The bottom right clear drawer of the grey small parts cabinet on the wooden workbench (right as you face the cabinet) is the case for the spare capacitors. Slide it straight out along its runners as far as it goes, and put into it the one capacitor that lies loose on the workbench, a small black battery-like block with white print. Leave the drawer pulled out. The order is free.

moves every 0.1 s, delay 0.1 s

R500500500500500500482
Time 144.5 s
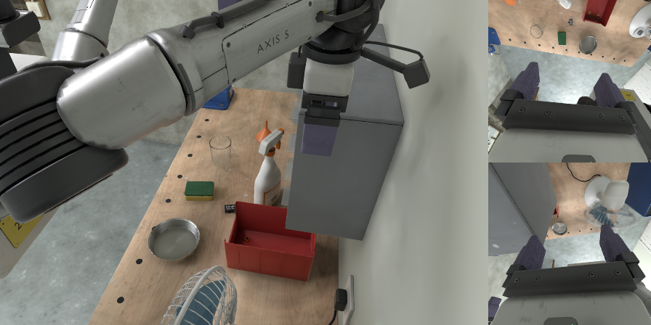C542 R526577353500600501480501402094e460547308 L495569448500600500480500402094e430540495

R493500501500500499500
R483500503499500497500
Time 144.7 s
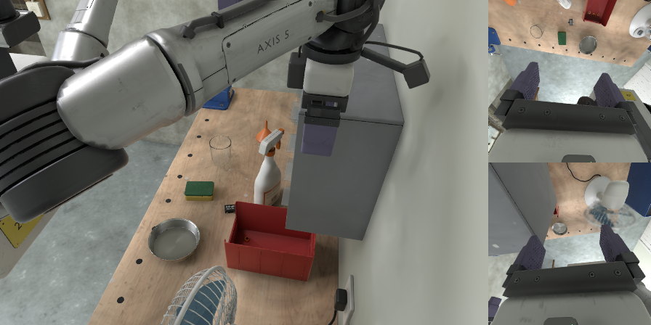C542 R526577353500600501480501402094e460547308 L495569448500600500480500402094e430540495

R472501506499500495500
R462504509499500494500e478478476
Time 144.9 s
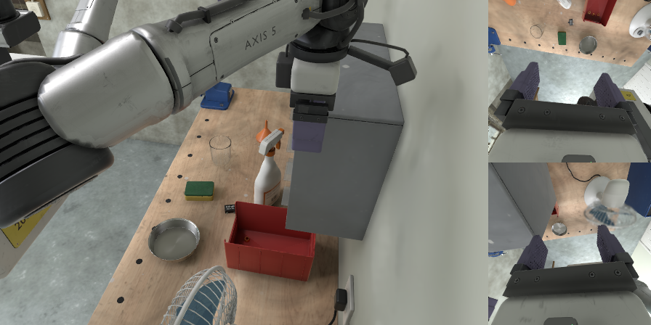C542 R522577354503600500480500402081e458545305 L495569448500600500480500402094e430540495

R457510512499500493500e476477479
R457517515499500492500e478480484
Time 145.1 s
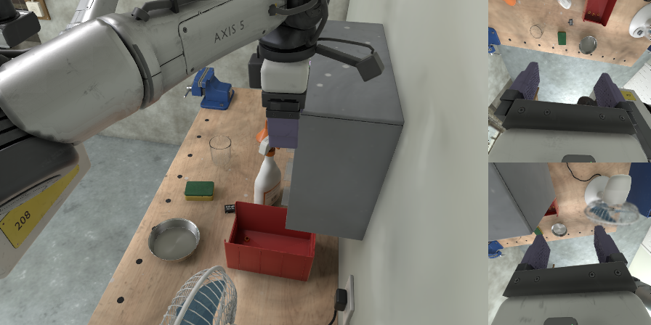C542 R513578356508600499480500402076e454540300 L495569448500600500480500402094e430540495

R465524517498500490500e484484492
R474529518498500488500e488487502
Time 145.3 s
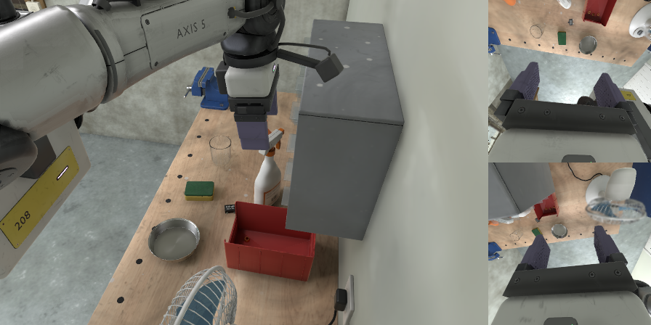C542 R505582360515599498480501402076e449536297 L495569448500600500480500402094e430540494

R484533518497500486500e491490510
R493536517497500484500e493491518
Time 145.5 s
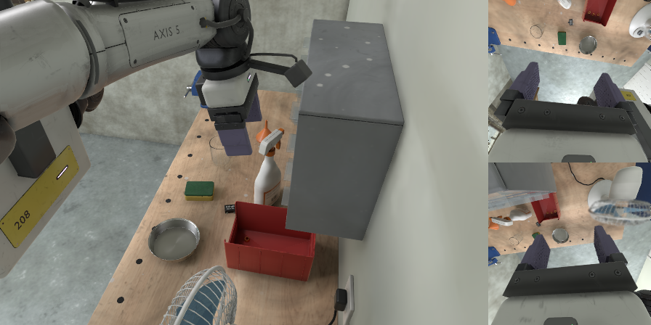C542 R500588363524597496480501402076e446533297 L495569448500600500480500402094e430540495

R500539517497500483500
R505544518497500484500
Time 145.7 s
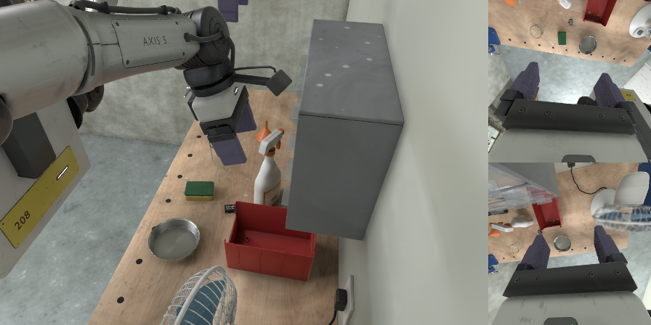C542 R499596367536593493480500402076e445531300 L495569448500600500480500402094e430540495

R509547519497500485500
R510547519497500485500e505505547
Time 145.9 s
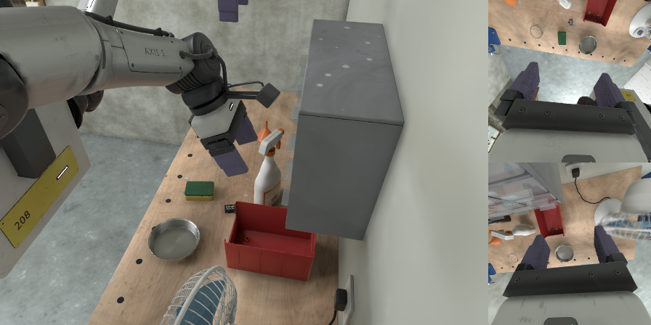C542 R500606371546588491480500402076e445531307 L495569448500600500480500402094e430540495

R510547519497499485500e511514544
R510548519497499485500e524529534
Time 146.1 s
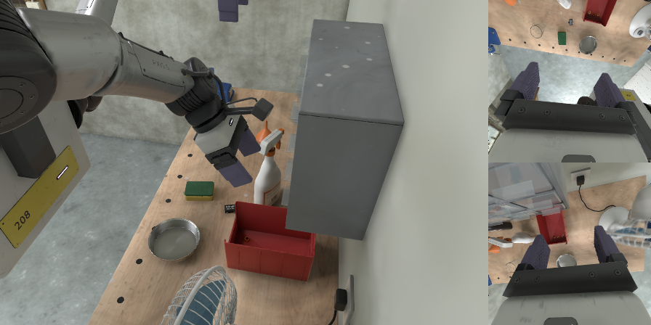C542 R502616375555583489480500402076e447532316 L495569448500600500480500402094e430540495

R511547519497500485500e534542523
R511545518497500484496e536550519
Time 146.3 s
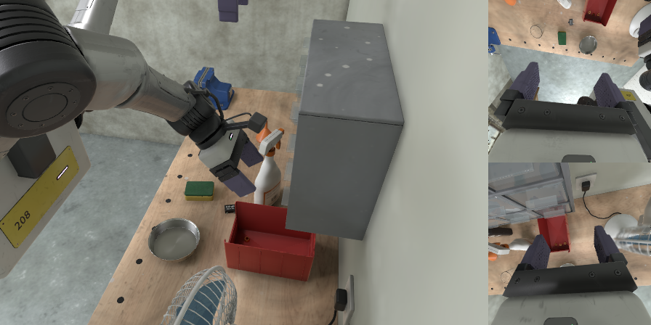C542 R505626379563576487481500402076e451537324 L495569448500600500480500402094e430540494

R513541516498500485500e534553514
R517535512498500488500e530552507
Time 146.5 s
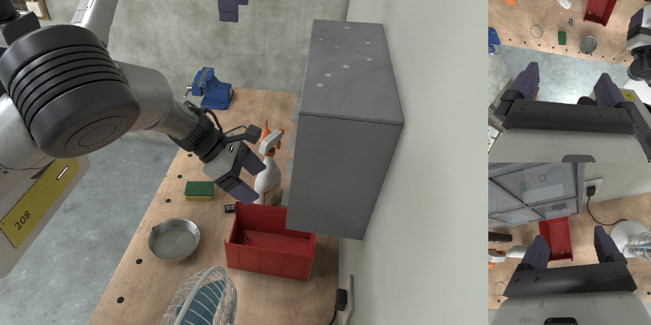C542 R507635382571569486481500402076e458547328 L495569448500600500480500402094e430540494

R523526506498500492500e525547497
R527520501e522544487
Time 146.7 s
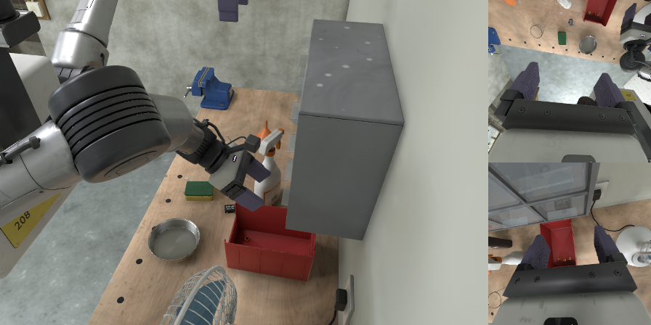C542 R511642385576563485480500402075e465558330 L495569448500600500480500402094e430540494

R525513498e518537483
R520508497e513529483
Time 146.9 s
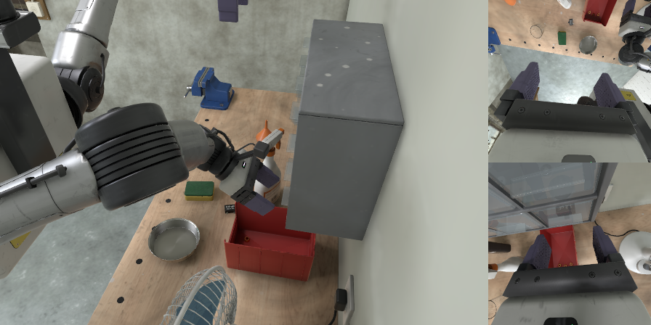C542 R516646385577562484480500402072e469567328 L495569448500600500480500402094e430540494

R513504498e507517488
R506502498e503508494
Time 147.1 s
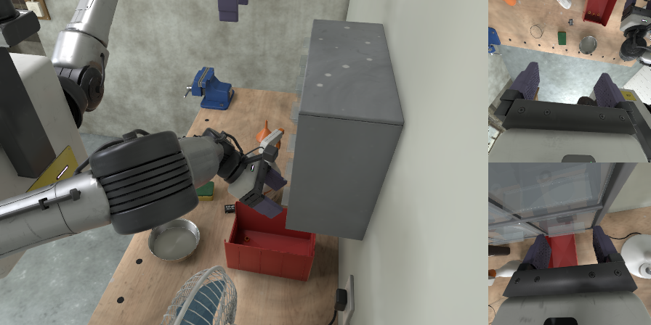C542 R520647384577562484480500402072e472573324 L495569448500600500480500402094e430540495

hold
R500499500500500500472
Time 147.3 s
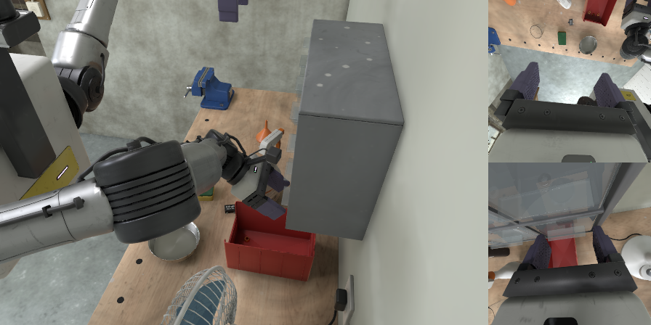C542 R521647384577562484480500402072e473576323 L495569448500600500480500402094e430540495

hold
hold
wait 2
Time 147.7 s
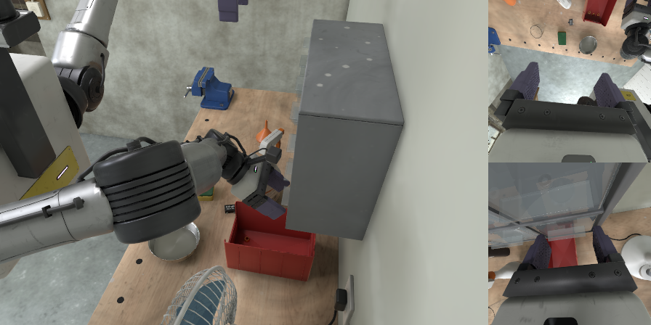C542 R521647384577562484480500402072e473576323 L495569448500600500480500402094e430540495

hold
hold
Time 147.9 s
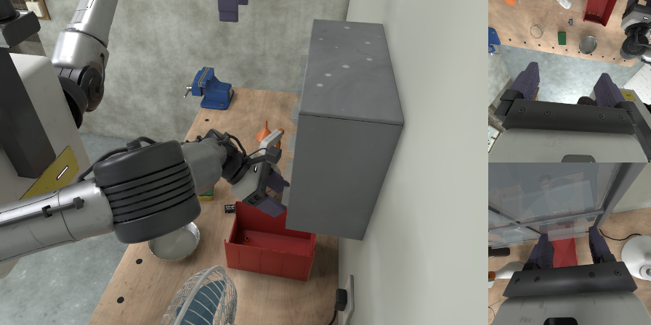C542 R521647384577562485481500402057e473576323 L495569448500600500480500402094e430540495

hold
hold
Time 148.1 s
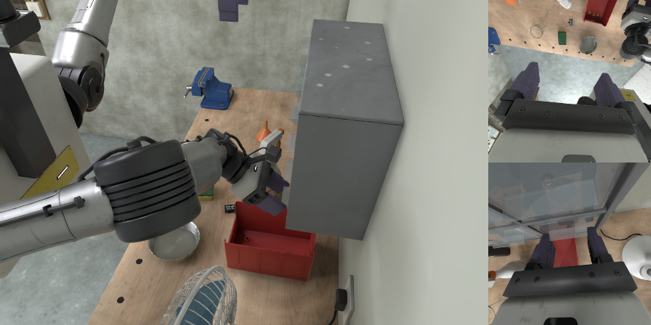C542 R521647384577562485481500402056e473576323 L495569448500600500480500402094e430540495

hold
R492500499e502506496
R484500501e503509494
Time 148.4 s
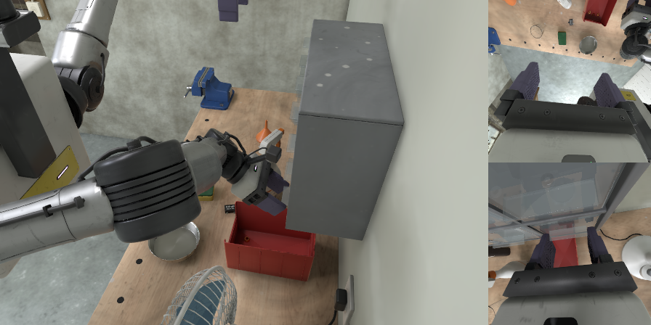C542 R521647384577562485481500402056e473576323 L495569448500600500480500402094e430540495

R474500503e502507498
R467500505e500501504
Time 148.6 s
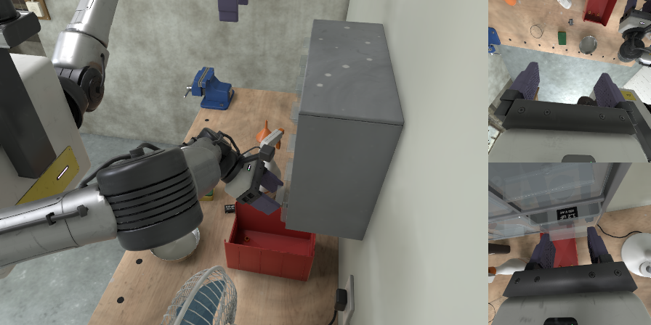C542 R516647385577562485481500402056e474578322 L495569448500600500480500402094e430540494

R460500506e498496509
R458500506e497496513
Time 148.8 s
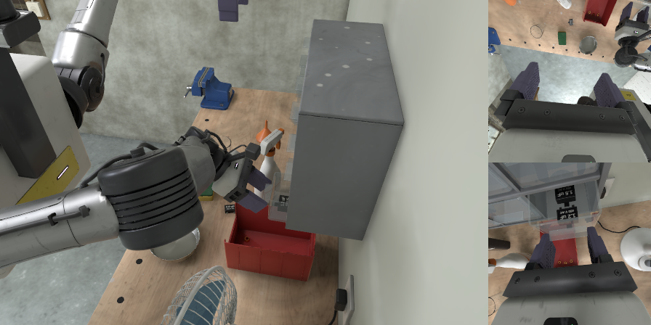C542 R509647387577562485481500402056e474578323 L495569448500600500480500402094e430540494

R462500506e498498511
R468500505e498500511
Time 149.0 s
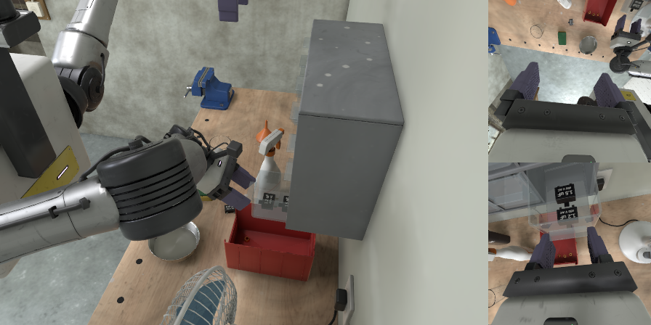C542 R500647389577561485481500402055e473577325 L495569448500600500480500402094e430540494

R476500503e498500510
R482501502
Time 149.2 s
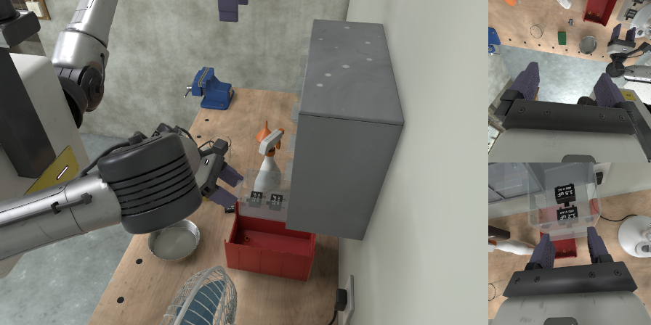C542 R494647390577561485481500402055e473577328 L495569448500600500480500402094e430540494

R488501501
R492501500
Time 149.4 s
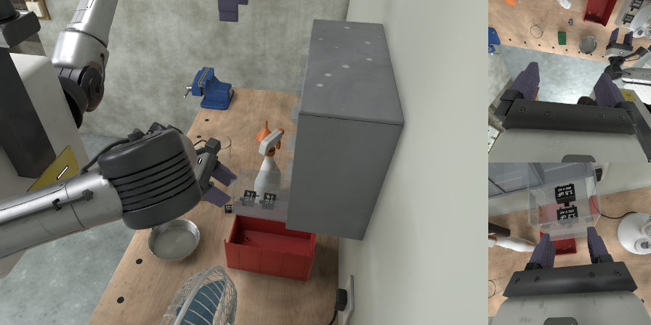C542 R491647390577561485481500402055e472577329 L495569448500600500480500402094e430540494

R496501499
R496501499
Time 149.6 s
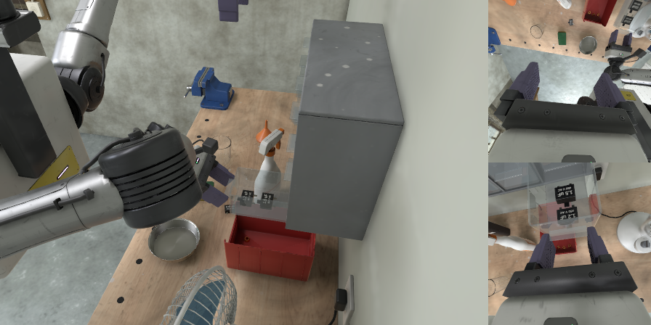C542 R490647391577561485481500402055e472577330 L495569448500600500480500402094e430540494

hold
hold
R498500500500501500517 L497511500500504500468
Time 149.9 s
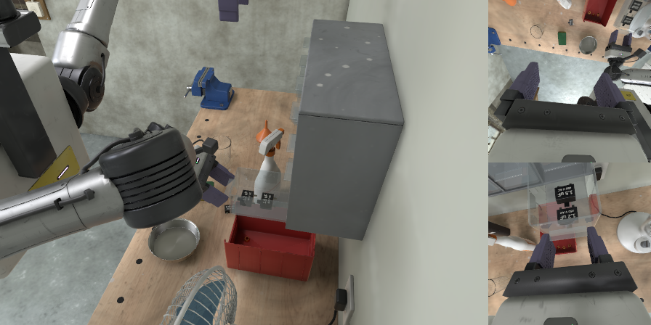C542 R490647391577561485481500402055e472577330 L495569448500600500480500402094e430540495

R500500500 L495524501499508499500
L494536503499512499500
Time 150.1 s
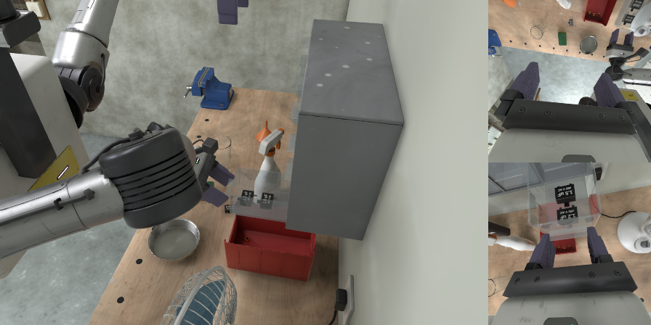C542 R490647391577561485481500402055e472577330 L495572448500600500477500403094e430541495

L494542503499514499500
L492548503498516499500
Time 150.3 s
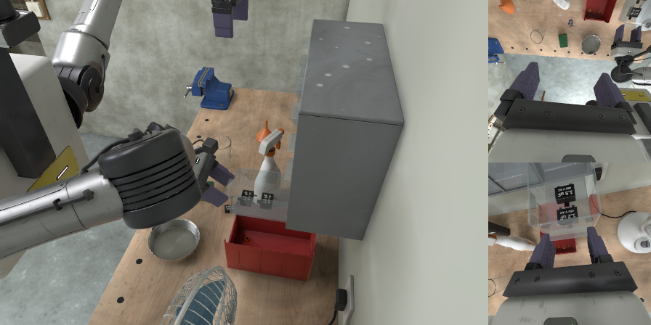C542 R490647390577561485481500402059e472577330 L494580449501600499468500405092e430546499

L491551504498517499500
L491552504498518499500
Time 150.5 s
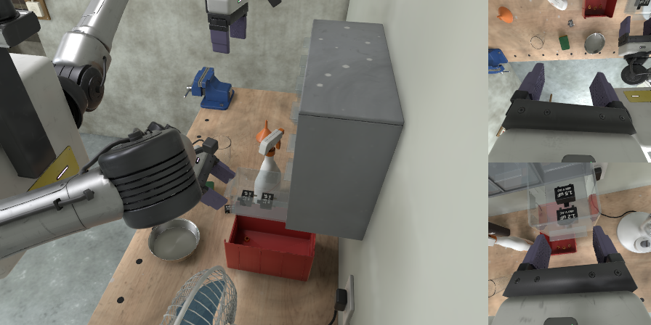C542 R490647390577561484480500402072e472577330 L492590450502600497457498410074e431553504

R499499499 L492552503499518499500
R492494497 L493552502499518498500
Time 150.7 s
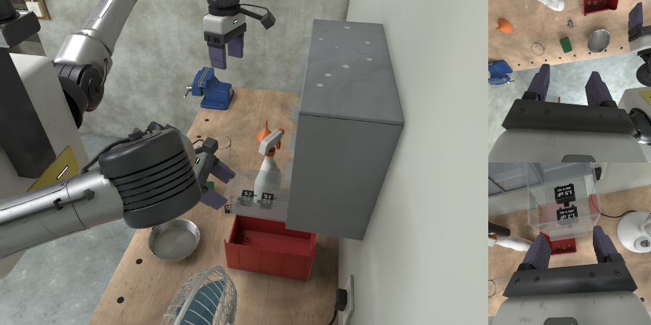C542 R490647391577561484480500402072e472577330 L490601450502600496445498416062e431562509

R485487493 L493553502498518498500
R483479482501500502500 L493552501498518499500
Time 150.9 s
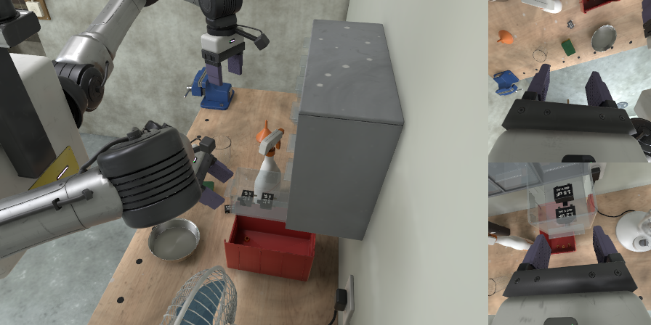C542 R488645390577561484480500402072e472577329 L489613451503600495435498424062e432571512

R485473471501500504500e497476468 L493552500499517499500
R489470460501500506500e495473454 L494553499499516499500
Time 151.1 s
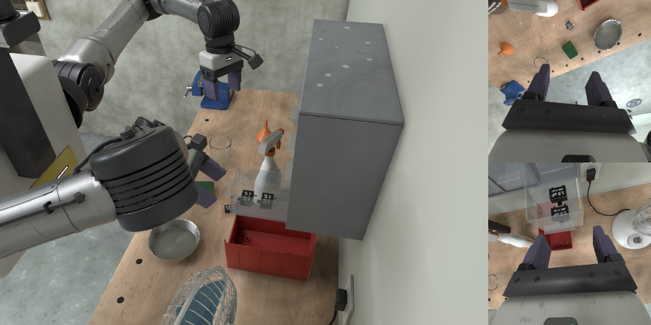C542 R485641385576563485480501402072e472574326 L487624451503600493425498434062e432582515

R492470456501500507500e493475445 L495553499499515499500
R495469453501500507500 L496553498499515499500e496560502
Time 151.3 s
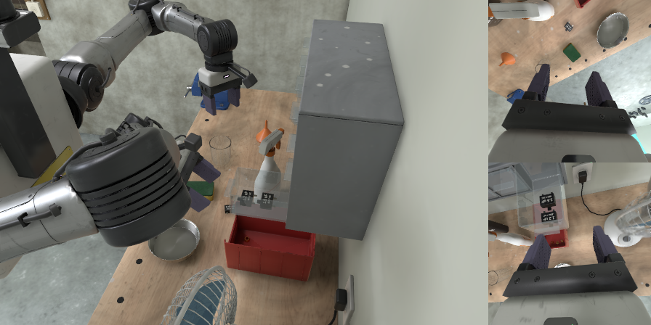C542 R482634377573566486480501402072e471568317 L486635451503600492418498443062e433594517

R495469454501500507500 L496552497499514499500e494547499
R495470456501501507500 L496552497499514499500
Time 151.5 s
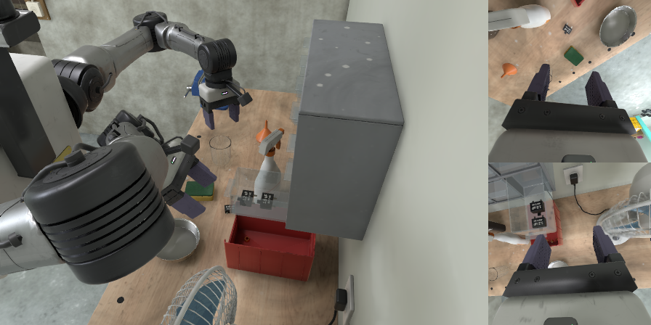C542 R481628367570570486481500402072e469563305 L485646450503600490412498452062e432607517

R495473459501501507500 L497553497499515499500
R497478466501500505500 L498552496499515498500
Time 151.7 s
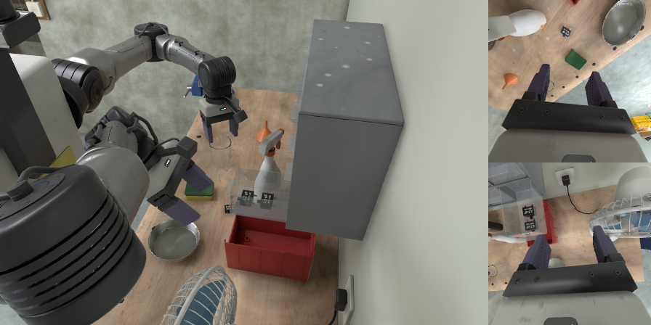C542 R480622358567573487480500402072e465560292 L484657450502599489408498461062e431615517

R498484475500500504500 L498552495499515498500
R499491487 L498550496499515499500
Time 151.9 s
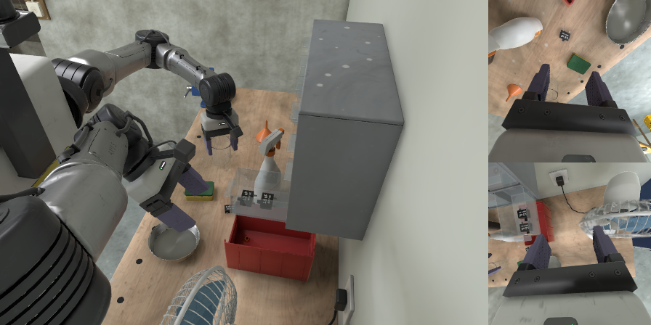C542 R479617351564576488481501402072e461558282 L484668449502599488404499472062e429620516

L500548496499515499500
R500500500 L501549497499511499500
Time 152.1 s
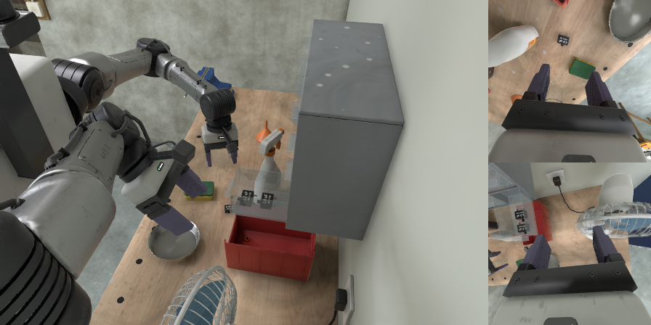C542 R479616349563577487480500402072e459557278 L484679448501599487401499483062e428627515

L502550497499506499500e493537487
L503549497
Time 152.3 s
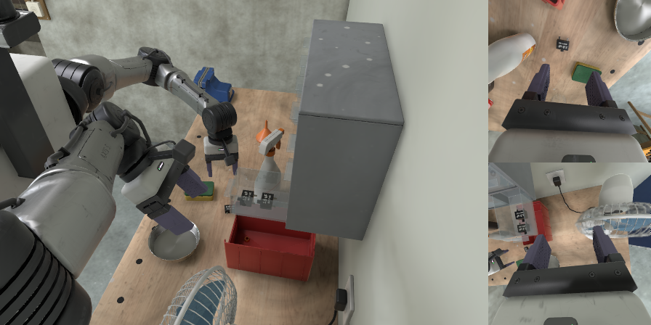C542 R479616349563577487480500402072e459557278 L484689447501599486400500490062e427633513

L505544498
L505535499
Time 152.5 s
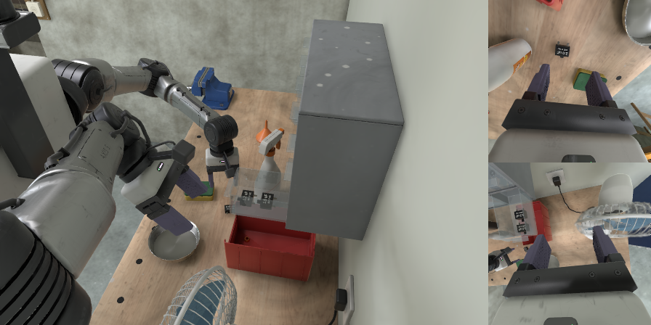C542 R479616349563577487480500402072e459557278 L485700447501599486400500491062e426641510

L504526500
L502514500
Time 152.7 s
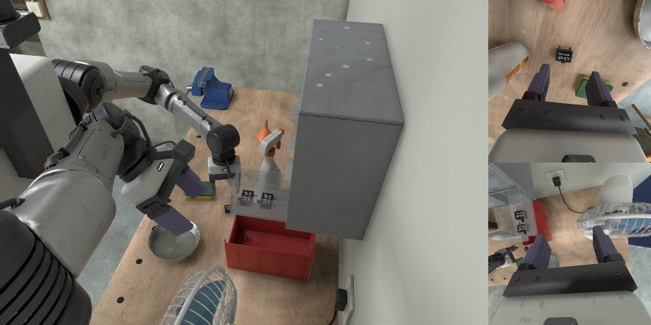C542 R479616349563577487480500402072e459557278 L486706446501599486400500491062e425646507

hold
hold
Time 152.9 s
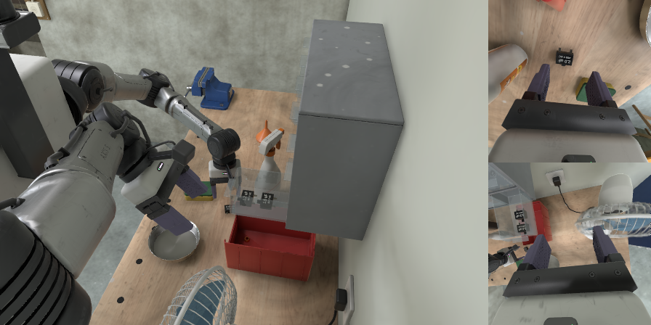C542 R479616349563577487480500402072e459557278 L486709446501599486400500491062e425649506

hold
L502508499500500500494
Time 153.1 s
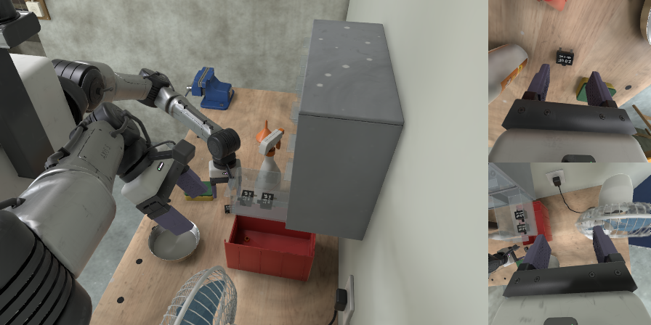C542 R479616349563577487480500402072e459557278 L486709446501599486400500491062e425649506

L505516499500499500492
L506524498
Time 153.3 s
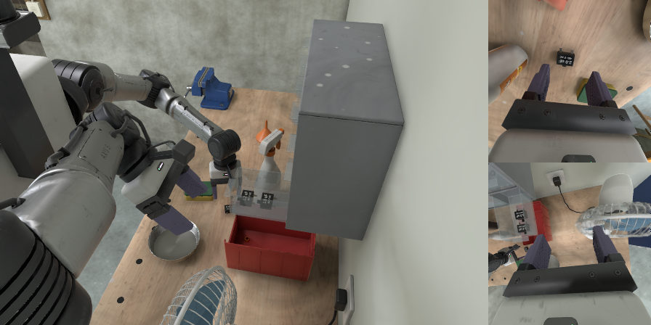C542 R479616350563577487480500402072e459557278 L487711446501599486400500491062e425649506

L506527499
L504526500
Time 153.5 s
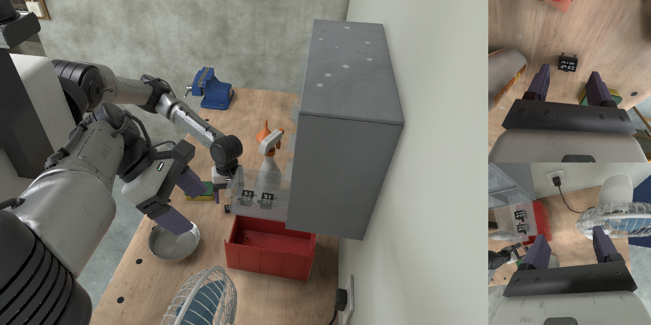C542 R479616349563577487480500402072e459557278 L488716446501599486400500490057e425653504

L502523500
L500518500501499500500
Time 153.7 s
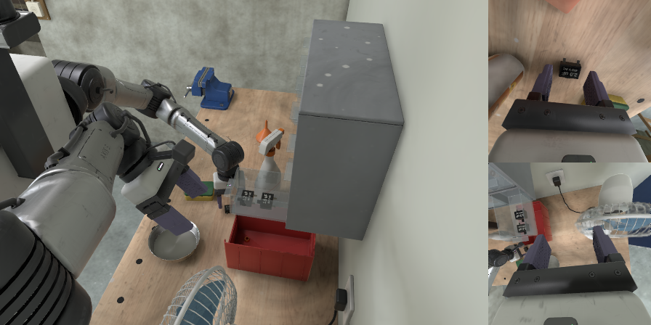C542 R479616349563577487480500402072e459557278 L489721446501599486400500490054e425656501

L500513500
L500507500
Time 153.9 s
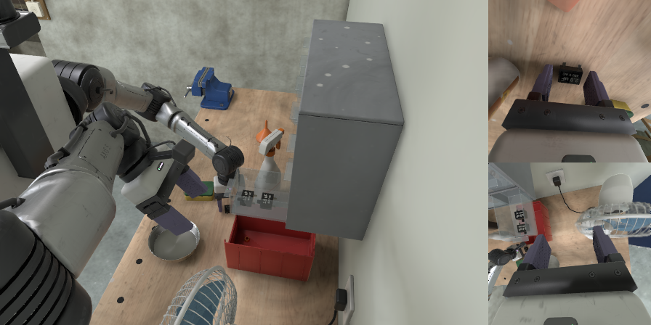C542 R479616349563577487480500402072e459557278 L489725446501599486401500489054e425658500

hold
hold
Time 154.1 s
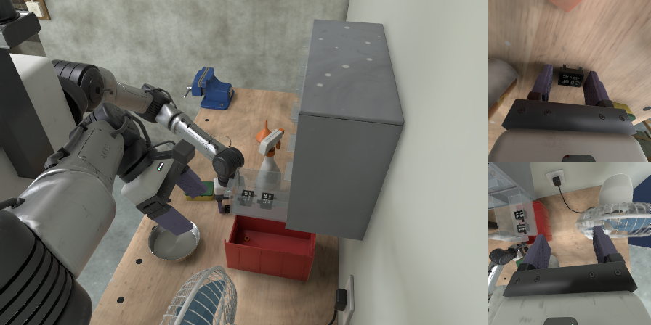C542 R479616349563577487480500402072e459557278 L489726446501599486401500489054e425659499

L500500500500500500471
hold
hold
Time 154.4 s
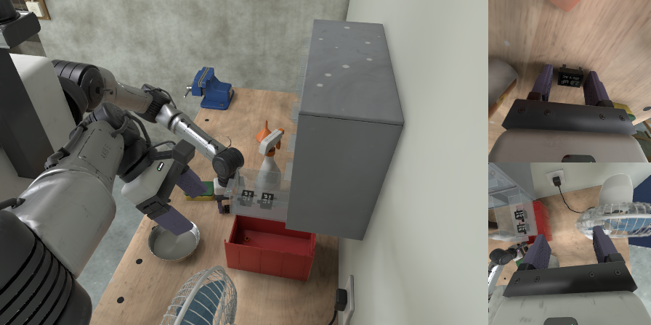C542 R479616349563577487480500402072e459557278 L489726446501599486401500489054e425659499

hold
hold
